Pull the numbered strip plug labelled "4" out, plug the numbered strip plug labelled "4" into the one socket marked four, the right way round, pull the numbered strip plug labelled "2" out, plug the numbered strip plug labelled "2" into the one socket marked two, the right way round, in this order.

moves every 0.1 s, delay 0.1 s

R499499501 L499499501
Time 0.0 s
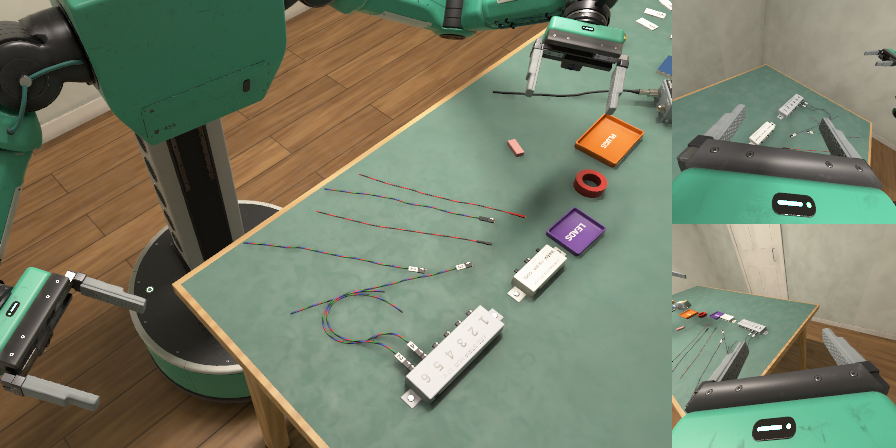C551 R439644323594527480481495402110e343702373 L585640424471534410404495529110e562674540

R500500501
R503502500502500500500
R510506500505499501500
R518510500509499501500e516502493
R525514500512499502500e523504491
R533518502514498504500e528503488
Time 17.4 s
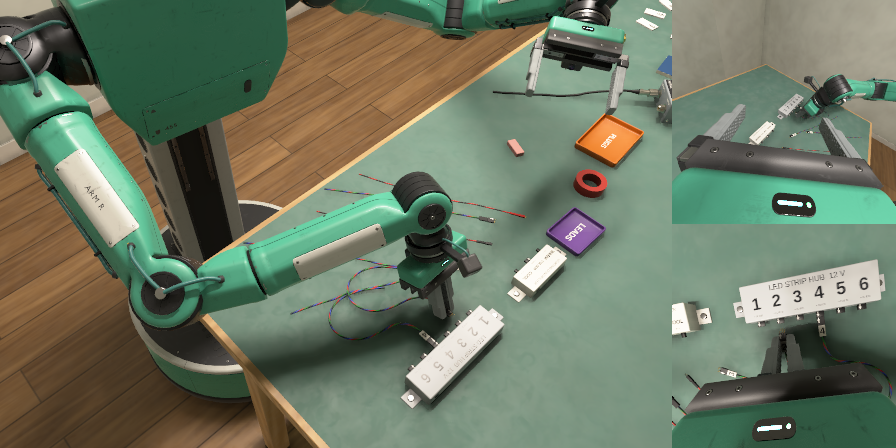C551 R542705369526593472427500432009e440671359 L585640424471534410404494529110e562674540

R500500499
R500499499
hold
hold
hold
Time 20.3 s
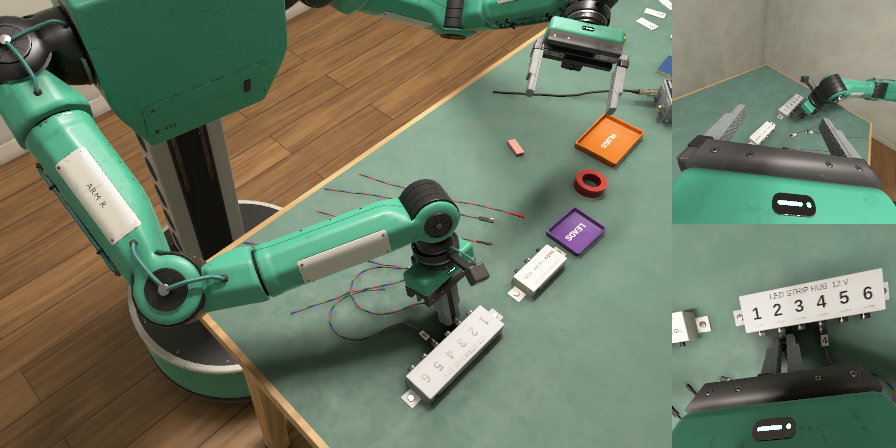C551 R544705367525593473427500432009e441670360 L585640424471534410404494529110e562673540

hold
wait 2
R499499500500500500510
R499499500500500500509
hold
hold
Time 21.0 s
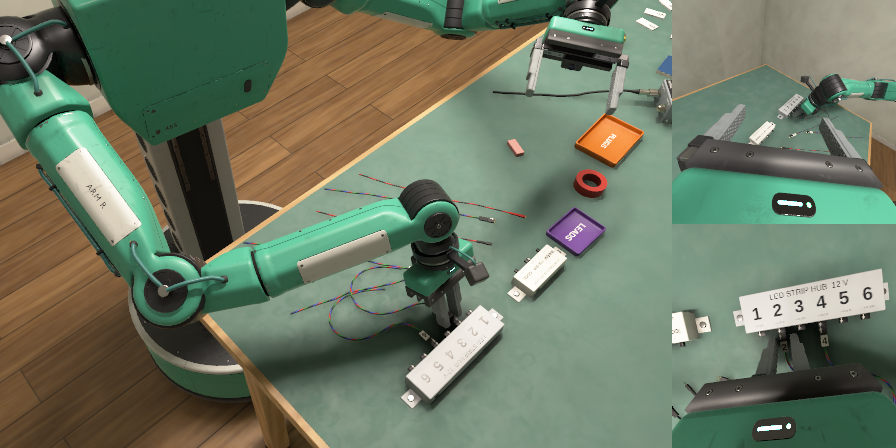C551 R544705367525593473427500432019e441670360 L585640424471534410404494529110e562674540

R498496501
R497491502
R496484503
R495478504
R493470506500500499531e502485493
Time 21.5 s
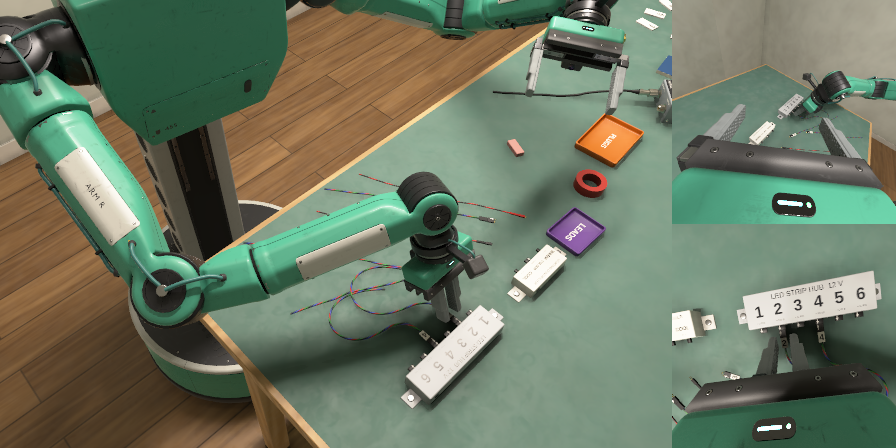C551 R543700368526593473427500432018e441668359 L585640424471534410404494529110e562674540

R491463509e502476489
R489460510500500500540
R489461510500500501532
R491468508500500501519e504480494
R494478506
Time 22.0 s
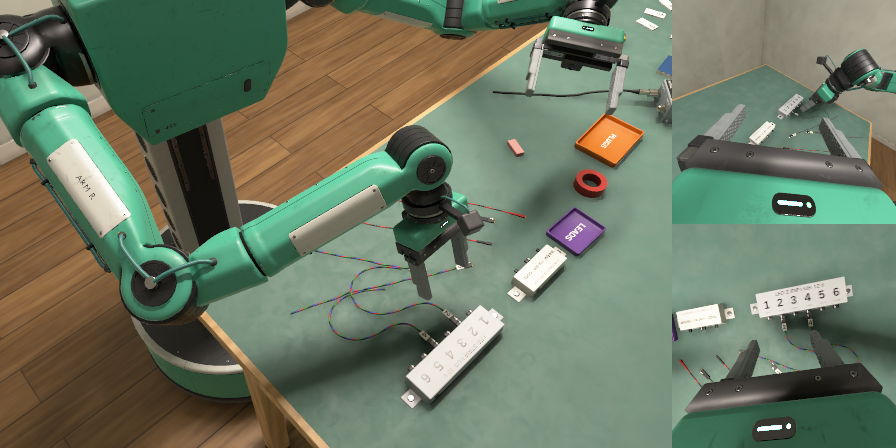C551 R539681373526592472427500432080e442657354 L585640424471534410404494529110e562674540

R496488503
R498494502
hold
hold
hold
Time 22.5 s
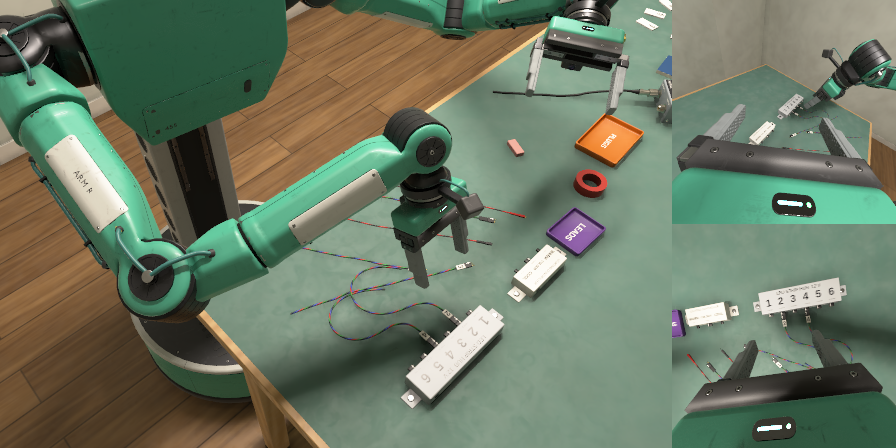C551 R538678374526593472427500432080e442655353 L585640424471534410404494529110e562674540

hold
hold
hold
hold
hold
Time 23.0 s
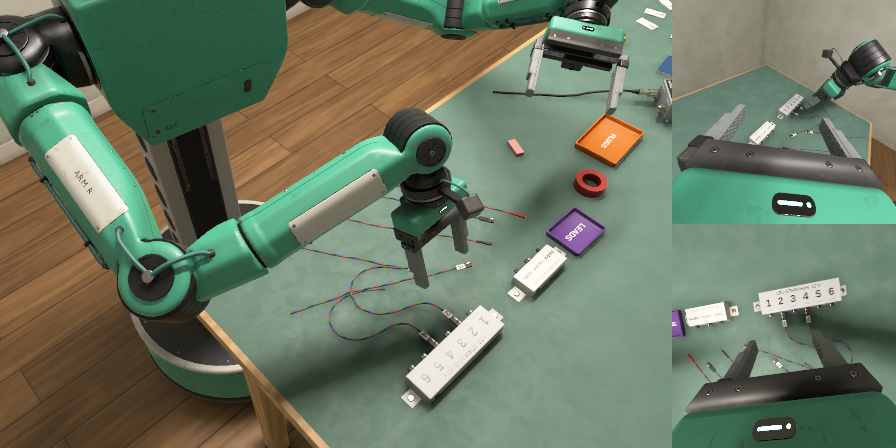C551 R538678374526593472427500432080e442655353 L585640424471534410404494529110e562674540

done
